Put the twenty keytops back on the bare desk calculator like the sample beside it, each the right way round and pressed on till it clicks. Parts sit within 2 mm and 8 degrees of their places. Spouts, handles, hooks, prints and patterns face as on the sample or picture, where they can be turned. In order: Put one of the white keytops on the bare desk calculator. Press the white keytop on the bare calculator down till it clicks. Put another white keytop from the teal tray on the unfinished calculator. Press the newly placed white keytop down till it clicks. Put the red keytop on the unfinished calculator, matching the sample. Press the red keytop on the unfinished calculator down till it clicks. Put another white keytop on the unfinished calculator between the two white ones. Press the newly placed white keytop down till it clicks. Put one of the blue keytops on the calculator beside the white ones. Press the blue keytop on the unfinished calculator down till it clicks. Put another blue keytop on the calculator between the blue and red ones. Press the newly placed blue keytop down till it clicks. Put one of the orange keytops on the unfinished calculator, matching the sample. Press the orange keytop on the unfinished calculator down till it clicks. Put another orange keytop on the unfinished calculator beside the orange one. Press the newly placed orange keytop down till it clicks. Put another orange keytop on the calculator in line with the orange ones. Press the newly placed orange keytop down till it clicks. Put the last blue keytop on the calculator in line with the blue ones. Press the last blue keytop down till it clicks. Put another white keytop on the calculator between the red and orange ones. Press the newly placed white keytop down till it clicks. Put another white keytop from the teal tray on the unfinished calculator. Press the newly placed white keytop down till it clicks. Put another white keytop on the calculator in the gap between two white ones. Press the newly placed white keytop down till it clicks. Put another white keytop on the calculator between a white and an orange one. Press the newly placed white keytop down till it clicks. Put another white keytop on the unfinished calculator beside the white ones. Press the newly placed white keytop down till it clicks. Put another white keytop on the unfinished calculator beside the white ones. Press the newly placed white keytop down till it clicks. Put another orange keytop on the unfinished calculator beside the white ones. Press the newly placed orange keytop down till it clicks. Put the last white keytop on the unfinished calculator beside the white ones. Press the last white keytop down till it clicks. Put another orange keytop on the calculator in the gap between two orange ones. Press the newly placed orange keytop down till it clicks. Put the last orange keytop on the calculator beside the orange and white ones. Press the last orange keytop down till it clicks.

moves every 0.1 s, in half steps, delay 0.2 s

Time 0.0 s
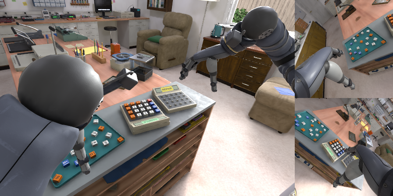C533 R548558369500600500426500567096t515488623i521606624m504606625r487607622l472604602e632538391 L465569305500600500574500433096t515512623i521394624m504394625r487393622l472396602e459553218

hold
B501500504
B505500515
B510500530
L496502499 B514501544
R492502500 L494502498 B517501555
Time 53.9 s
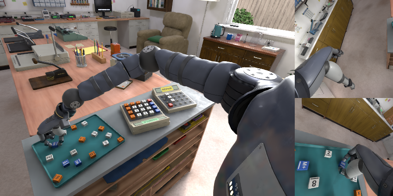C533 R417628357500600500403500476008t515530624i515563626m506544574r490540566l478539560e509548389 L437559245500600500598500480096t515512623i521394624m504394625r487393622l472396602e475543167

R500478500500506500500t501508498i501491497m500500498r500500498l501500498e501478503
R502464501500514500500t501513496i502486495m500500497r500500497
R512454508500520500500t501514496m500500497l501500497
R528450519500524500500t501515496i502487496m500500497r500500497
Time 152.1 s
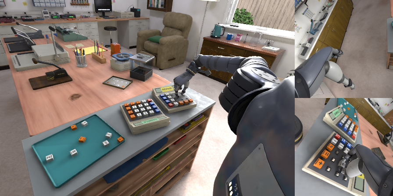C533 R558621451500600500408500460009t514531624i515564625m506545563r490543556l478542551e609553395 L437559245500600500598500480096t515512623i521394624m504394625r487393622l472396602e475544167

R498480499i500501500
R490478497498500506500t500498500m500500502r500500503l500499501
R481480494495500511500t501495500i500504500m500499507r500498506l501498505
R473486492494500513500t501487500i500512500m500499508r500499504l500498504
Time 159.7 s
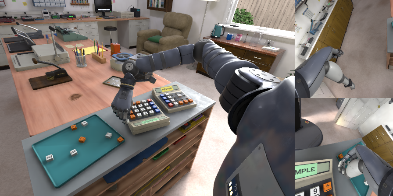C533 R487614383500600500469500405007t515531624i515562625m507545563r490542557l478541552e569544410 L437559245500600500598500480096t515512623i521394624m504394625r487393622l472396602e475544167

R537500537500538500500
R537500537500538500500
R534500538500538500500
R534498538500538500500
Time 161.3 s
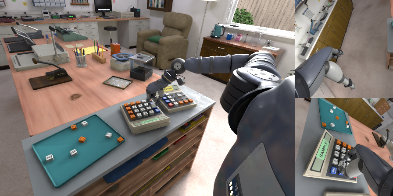C533 R518614415500600500400500492007t515531624i515562625m507545563r490542556l478542551e615548391 L437559245500600500598500480096t515512623i521394624m504394625r487393622l472396602e475543167

R535500536502538501500
R535500536503538499500
R537500537501538498500
R536500538500540500500
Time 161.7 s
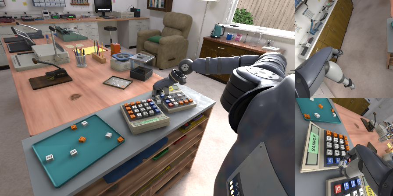C533 R527614424500600501403500524007t515531624i515562625m507545563r490542556l478542551e620546387 L437559245500600500598500480096t515512623i521394624m504394625r487393622l472396602e475543167

R534500538500540500500e515494486
R535500536500538500500e514500488
R535498536500538500500e514502488
R537498537500540500500e512502489
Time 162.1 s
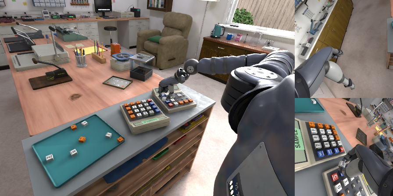C533 R535614432500600500414500551007t515531624i515562625m507545563r490542556l478542551e624544384 L437560245500600500598500480096t515512623i521394624m504394625r487393622l472396602e475544167

R537500537500540500500e509506490 Le498500499
R534500538502538501500e507508492
R534500538502538501500e504510495 Le498502499
R535500536500538500500e504512495
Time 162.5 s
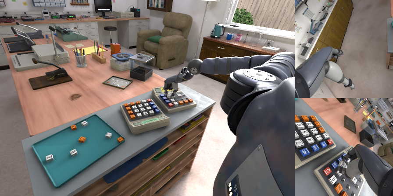C533 R543614440499600500432499574007t515531624i515562625m507545563r490542556l478542551e626545381 L437559245500600500598500480096t515512623i521394624m504394625r487393622l472396602e475544167

R534500533500538500500e501512498
R525500527501534498500e500510500
R516500515501526498500
R506500508500514500500
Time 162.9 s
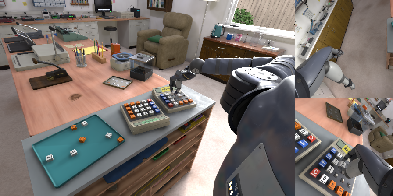C533 R549614446499600500453499588007t515531624i515562625m507545563r490542556l478542551e626548381 L437559245500600500598500480096t515512623i521394624m504394625r487393622l472396602e475544167

hold
hold
hold
R499512497
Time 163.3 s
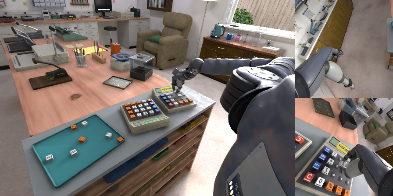C533 R550614448500600500461500592007t515531624i515562625m507545563r490542556l478542551e626548381 L437559245500600500598500480096t515512623i521394624m504394625r487393622l472396602e475544167

R497524497
R498526499
R500524500
R500520500
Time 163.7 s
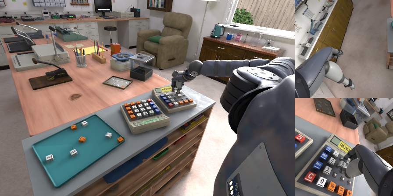C533 R550618448500600500461500592007t515531624i515562625m507545563r490542556l478542551e625549382 L437559245500600500598500480096t515512623i521394624m504394625r487393622l472396602e475544167

R500516500t500509497i501490497
R500510500t500503499i500497499
R500504500t500499500i500501500
Rt500498500i500502500
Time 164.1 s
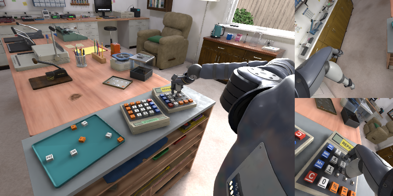C533 R550622448500600500461500592008t515531624i515562625m507545563r490542556l478542551e625550382 L437559245500600500598500480096t515512623i521394624m504394625r487393622l472396602e475544167

Rt500497500i500503500
hold
Ri500503500m500500501
Rm500499505r500498503l500499501
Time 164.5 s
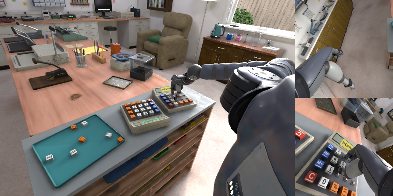C533 R550622448500600500461499592013t515528624i515566625m507545563r490542556l478542551e624550382 L437559245500600500598500480096t515512623i521394624m504394625r487393622l472396602e475544167

Rt500499500m500500506r500498506l501498505
R500498500m499500506r500499505l500498504
R500490500m499500502r500500503l501498506
R500482500m500500502r500500502
R500478508504500501500m500500502r500500502l501500504
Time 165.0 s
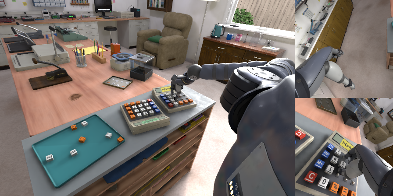C533 R550621448500600500461499592014t515527624i515567625m506544570r490541561l478540555e625550382 L437559245500600500598500480096t515512623i521394624m504394625r487393622l472396602e475544167

R499478518510500503500t500495501i499505500r500500502l500500502
R496484528513500506500t500488501i499511500m500500502r500500502e501520496
R491490531513500506500t500489500i500510500m500500502r500500502e501522498
R490496524509500505500m500500502r500500502e494512505
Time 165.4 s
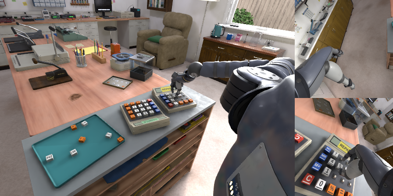C533 R549616451497600506461493592020t515523625i515572625m506544571r490541564l478539559e625551382 L437559245500600500598500480096t515512623i521394624m504394625r487393622l472396602e475544167

R491502516506500502500m500500502
R496512507
R499520502
R500528500
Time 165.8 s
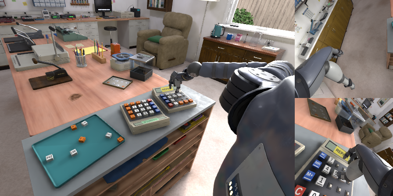C533 R548617455496599511461488591031t515515624i515578625m506544574r490541566l478539559e624553383 L437559245500600500598500480096t515512623i521394624m504394625r487393622l472396602e475544167

R502536501
R503540503
Rt503498502
R505526506
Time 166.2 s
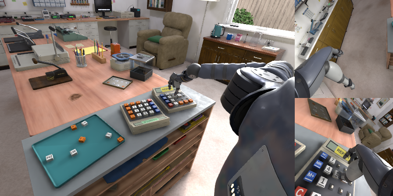C533 R547618455495599511461488591029t512517623i515578625m506544574r490541566l478539559e623553384 L437559244500600501598500480096t515512623i521394624m504394625r487393622l472396602e475544167

R506510506t504502502i500496500
R505494510491502495500t503506501i500492500
R500480506481502492500t501504500i500495500
R485474493487498494500t500510498i501490498m500500497r500500497l501501498
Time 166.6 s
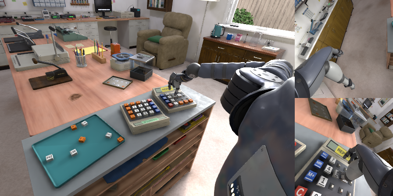C533 R548618455496600508461491592028t515517624i515576625m506544574r490541566l478539559e622550385 L437560245500600500598500480096t515512623i521394624m504394625r487393622l472396602e475544167

R475480478t501515497i502486497
R453490456500498500500t500503500i500496500m500500501r500500501l500500501
R434498442500498500500t500496501i499504501e483506516
R424502435500496500500t499500500i499500500m500500501r500500501l500500501e477510520
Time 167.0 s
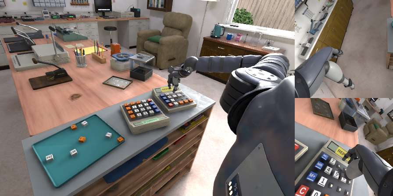C533 R544614452500600500460500592008t516530623i517563623m506544571r490541563l479540558e620547388 L437559245500600500598500480096t515512623i521394624m504394625r487393622l472396602e475544167

R424500433500496500500t499499501i499501501m500500501r500500501l500500501e470510524
R425500431500496500500t500503500i500496500m500500499r500500499l501500500e464504529
R425500431t501508499i501492499m500500497r500500498l500500498e454500534
R424502433498496499500t500499500i500501500m500500501r500500501l501500500e449498537
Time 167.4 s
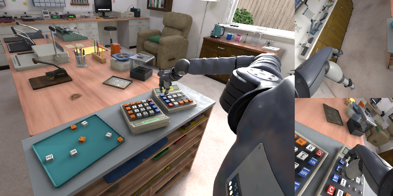C533 R526614436500600501457499591012t515528624i515566625m507544574r490540566l479539560e613549393 L437559245500600500598500480096t515512623i521394624m504394625r487393622l472396602e475544167

R424500435r500500501e440496538
R424500433500496500500m500500502l500500501e432496538
R424498433t500497501e424494537
R426500433500496500500
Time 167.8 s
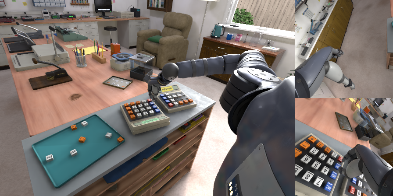C533 R511614424500600500456500590011t515528624i516565625m507544574r490540566l479539559e600548401 L437559245500600500598500480096t515512623i521394624m504394625r487393622l472396602e475544167

R424500433
R424502433498496499500
R424500433
R424500433500496500500
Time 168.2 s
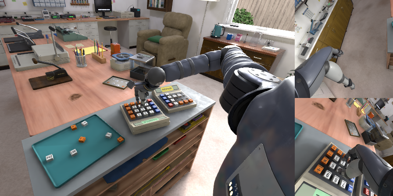C533 R493614407500600500453500588014t515526625i515566625m507544574r490540566l478539559e580546408 L437559245500600500598500480096t515512623i521394624m504394625r487393622l472396602e475544167

R424500433
R424500433500496500500e392486498
R424498433e392484490
R426500433500496500500e395486482
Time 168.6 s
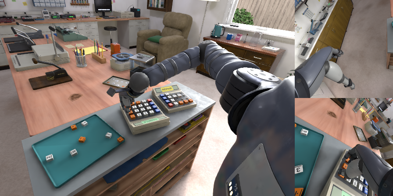C533 R476614393500600500451500587014t515526625i515566625m507544574r490540566l478539559e557544410 L437559245500600500598500480096t515512623i521394624m504394625r487393622l472396602e475544167

R424500433e400492478
R424498433500496500500e403492470
R424498433
R426500433499496502500
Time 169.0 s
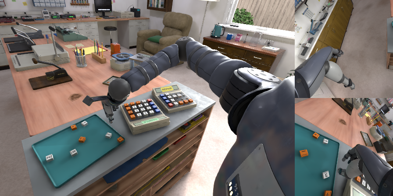C533 R462614380500600500449500586014t515526625i515566625m507544574r490540566l478539559e534541404 L437559245500600500598500480096t515512623i521394624m504394625r487393622l472396602e475544167

R426500433
R424500433500496500500
R424500433500496500500e422502442
R424502433e425502437
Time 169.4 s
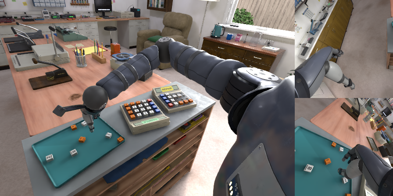C533 R444614364500600500447500585014t515526625i515567625m507544574r490540566l478539559e515542394 L437559245500600500598500480096t515512623i521394624m504394625r487393622l472396602e475544167

R426504433499496502500e429506432
R426512433e436512430
R430514436500496500500e443516428
R446516452e459516443
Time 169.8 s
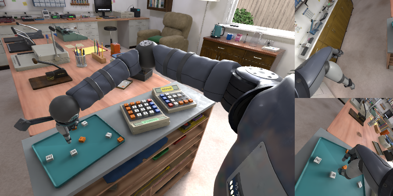C533 R427615349500600500445500583014t515526625i515567625m507544574r490540566l478539559e499543380 L437559245500600500598500480096t515512623i521394624m504394625r487393622l472396602e475544167

R468514469499498502500 Le501496498
R487508488
hold
hold
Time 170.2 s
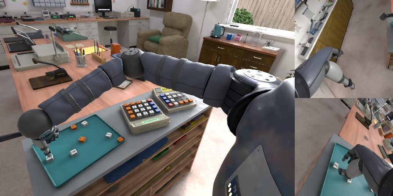C533 R419618341500600500443500582014t515526625i515567625m507544574r490540566l478539559e493545370 L436559245500600500598500480096t515512623i521394624m504394625r487393622l472396602e475543167

R500500500
R500502500
R500512500
R499524502
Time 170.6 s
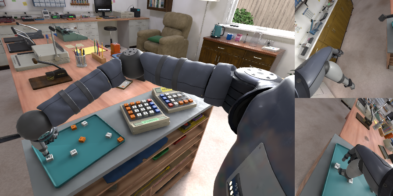C533 R419618342500600500443500582014t515526625i515567625m507544574r490540566l478539559e493546371 L437559245500600500598500480096t515512623i521394624m504394625r487393622l472396602e475543167

R500534500
R500536500
R500528500
R500518500t500506500i500497500
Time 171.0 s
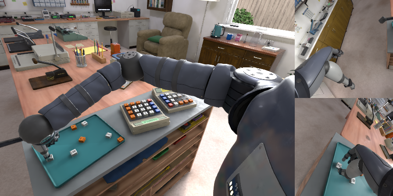C533 R419624342500600500443500582014t515526625i515567625m507544574r490540566l478539559e493550370 L437559245500600500598500480096t515512623i521394624m504394625r487393622l472396602e475543167

R500512500t500507500i500496500
Ri500496500
Ri500496500
Rt500505498i500496499
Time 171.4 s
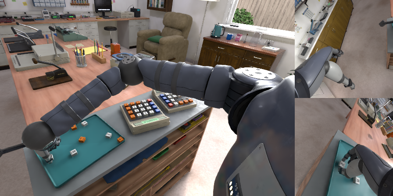C533 R419628342500600500443500582008t515531625i515564625m507544574r490540566l478539559e492551369 L437559245500600500598500480096t515512623i521394624m504394625r487393622l472396602e475543167

R500498500t501511496i501491497m500500497r500500497l500500498
R500492500t501515495i502487495l501500497
R500478500500506500500m500500497r500500497
R503464503500514500500i502487496m500500497r500500497l501501497
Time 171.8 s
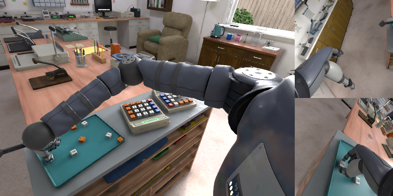C533 R419627342500600500444500583006t515533624i515563625m507544572r490540563l479539557e492551369 L437559245500600500598500480096t515512623i521394624m504394625r487393622l472396602e475543167

R512454508500522500500m500500497r500500497
R528452519500528500500m500500497l500500498
R551458537500530500500m500500497r500500497l500500498e520472536
R573468554500530500500
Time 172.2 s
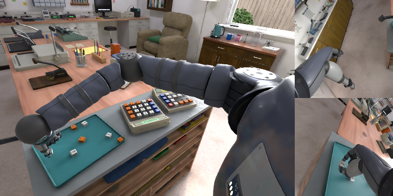C533 R422618344500600500456500590006t515533624i515563625m507544569r490540561l479540555e493547371 L437559245500600500598500480096t515512623i521394624m504394625r487393622l472396602e475543167

R585484564501528498500t502514496m500500497r500501497l500501498
R585494564501528498500
R586500562501530498500m500500497l500501498
R586502562501530498500m500501498r499501499e556496555
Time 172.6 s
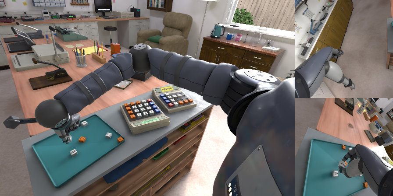C533 R438614356499600500477500597006t515533624i515563625m507544565r490541558l479541552e503544383 L437559245500600500598500480096t515512623i521394624m504394625r487393622l472396602e475544167

R586502562500528500500e559496554
R586502562500528500500e564498551
R586502562499530497500t501513496r500501499l500501499e567502548
R584500561499530497500e570500545
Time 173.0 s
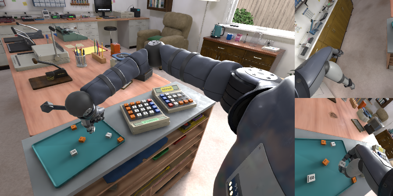C533 R459614371499600500501500600006t515533624i515563625m507545563r490542557l478541551e516544395 L437559245500600500598500480096t515512623i521394624m504394625r487393622l472396602e475543167

R584500561501530498500e573500541
R584500561500528500500e577500536
R584500561500528500500
R585500564501530498500
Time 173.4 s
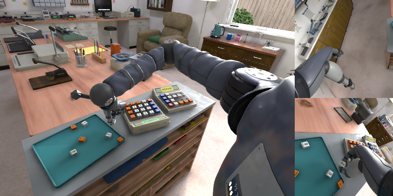C533 R475614383499600500520500598006t515533624i515563625m507545563r490542556l478542550e532544404 L437559245500600500598500480096t515512623i521394624m504394625r487393622l472396602e475543167

R586500562501530498500
R584500561501528498500
R584500561500528500500
R584500561500530500500
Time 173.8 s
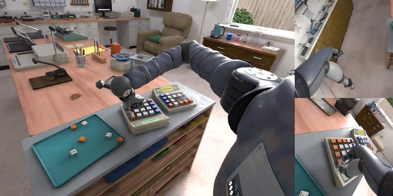C533 R496614398500600500543500590006t515533624i515563625m507545563r490542556l478542550e551545409 L437559245500600500598500480096t515512623i521394624m504394625r487393622l472396602e475543167

R584500561500530500500
R584500561501528498500
R584500561501528498500
R584500561501528498500
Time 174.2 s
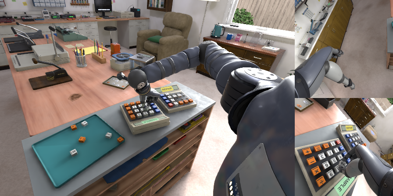C533 R512614410500600500560500580006t515533624i515563625m507545563r490542556l478542550e571545409 L437559245500600500598500480096t515512623i521394624m504394625r487393622l472396602e475543167

R584500561500530500500
R584498561500530500500e574506479
R584498561500528500500e568510477
R584500561502528501500e561508477
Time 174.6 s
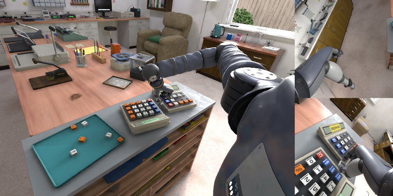C533 R530614423500600499576501565006t515533624i515563625m507545563r490542556l478542550e588545406 L437559245500600500598500480096t515512623i521394624m504394625r487393622l472396602e475544167

R584500561503530499500e555504477
R580500558501528498500
R560500544500524500500
R537500528500518500500
